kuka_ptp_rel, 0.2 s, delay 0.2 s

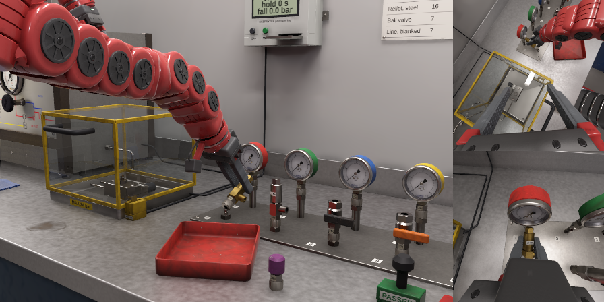R joints 1 23 -7 4 -18 -16 21, 851 -92 63, 61 -4 -79, -7 -100 0, 21. L joints 56 29 -32 9 16 -36 138, 711 146 306, 26 -35 -90, -84 -54 -4, 80. Torso joints 767. Camera 25 -670 332, 79 59 -19, 60 -80 0

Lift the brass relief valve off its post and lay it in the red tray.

R: PTP_REL {A1 0.04, A2 -2.50, A3 -1.10, A4 4.54, A5 -1.40, A6 -3.46, A7 -4.14}
R: GRIP(0.4)
L: PTP_REL {A1 -0.06, A2 0.01, A3 0.03, A4 -0.02, A5 0.03, A6 0.02, A7 0.00}
